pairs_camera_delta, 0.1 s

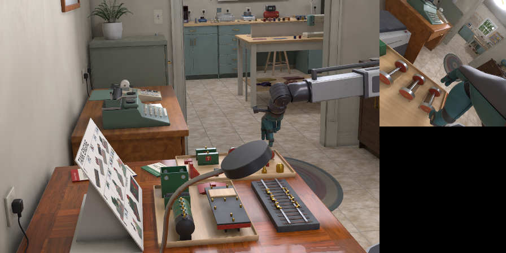R 303 52 1964, 3 96 26, -10 -26 96, 70, tips 15 5 122, 24 90 123, 6 90 123, -8 31 78, -19 32 71. Base. Camera 659, -3 -96 -26

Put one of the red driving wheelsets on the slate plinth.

position x=-1 y=+2 z=+0 rotation rx=+0.0 ry=+0.0 rz=+0.1 grip=-1 thumb thumb_x=+0 thumb_y=+0 thumb_z=+0 index index_x=+0 index_y=+0 index_z=+0 middle middle_x=+0 middle_y=+0 middle_z=+0 ring ring_x=+0 ring_y=+0 ring_z=-1 little little_x=+1 little_y=+1 little_z=+1
